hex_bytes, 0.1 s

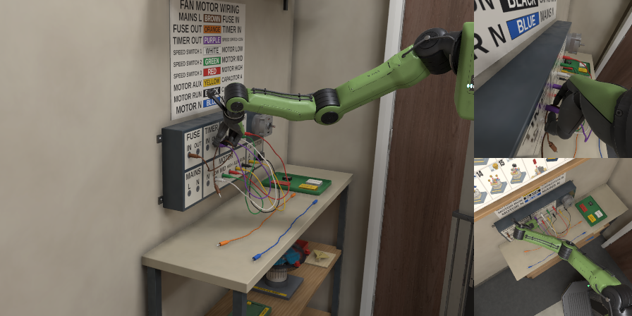R -50 376 1550, -46 88 9, 47 15 87, 8, tips 18 30 107, 18 64 107, 6 43 73, -10 40 65. Base. Camera 647, 1 25 97, 100 -2 0

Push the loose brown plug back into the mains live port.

7FF7FC7F2800800800EA280080080080080080080080580D800800800800800800
